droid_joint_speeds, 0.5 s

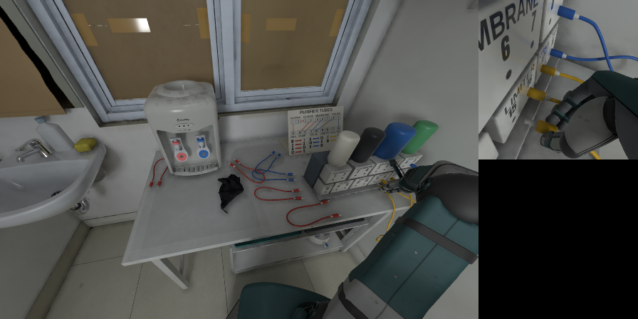R joints 38 39 86 20 44, 620 -388 793, 35 26 -90, 31 -94 -15, 8, tips 15 33 125, 21 57 125, 4 56 126. Torso joints 437. Base. Camera 22 190 1397, 73 15 -66, 20 -98 0

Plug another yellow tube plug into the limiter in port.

[-0.04, 0.03, -0.05, 0.03, 0.00, 1.00, 0.000, 0.000, 0.000, 0.000, 0.000, 0.000, 0.000, 0.000, 0.000, 0.000, 0.000, 0.000, 0.000]
